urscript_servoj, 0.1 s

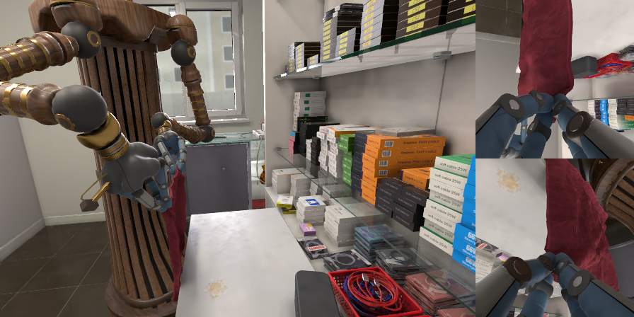R joints 68 69 -97 88 102 -77 -128, 643 -350 1022, -9 52 -85, -79 48 38, 3, tips 0 -9 181, 8 2 183, 1 14 184, -12 -2 184. L joints -86 -20 16 131 -35 -72 2, 419 -126 1019, 76 -35 -55, -6 81 -59, 0, tips 0 8 183, 12 -2 180, 1 -11 184, -13 2 182. Torso joints 518. Camera 1159 -672 1273, -61 75 -24, 78 62 -4
servoj([1.1897, 1.2129, -1.6992, 1.5307, 1.7720, -1.3397, -2.2337]) # right
rq_move(251) # right
set_thumb([0.000, -0.009, 0.181]) # right
set_index([0.008, 0.002, 0.183]) # right
set_middle([0.001, 0.014, 0.184]) # right
set_ring([-0.012, -0.002, 0.184]) # right
servoj([-1.5004, -0.3460, 0.2772, 2.2873, -0.6149, -1.2555, 0.0297]) # left
rq_move(255) # left
set_thumb([0.000, 0.008, 0.183]) # left
set_index([0.012, -0.002, 0.180]) # left
set_middle([0.001, -0.011, 0.184]) # left
set_ring([-0.013, 0.002, 0.182]) # left
set_torso([0.518])

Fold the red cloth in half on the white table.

servoj([1.1039, 1.2011, -1.6957, 1.4730, 1.7502, -1.2996, -2.1992]) # right
rq_move(255) # right
set_thumb([0.000, 0.008, 0.171]) # right
set_index([-0.020, 0.000, 0.168]) # right
set_middle([0.000, -0.015, 0.167]) # right
set_ring([0.019, 0.000, 0.168]) # right
servoj([-1.4843, -0.3855, 0.3665, 2.2875, -0.4996, -1.2039, -0.0200]) # left
set_thumb([0.000, -0.012, 0.172]) # left
set_index([-0.010, 0.000, 0.167]) # left
set_middle([0.000, 0.017, 0.168]) # left
set_ring([0.011, 0.000, 0.167]) # left
set_torso([0.516])
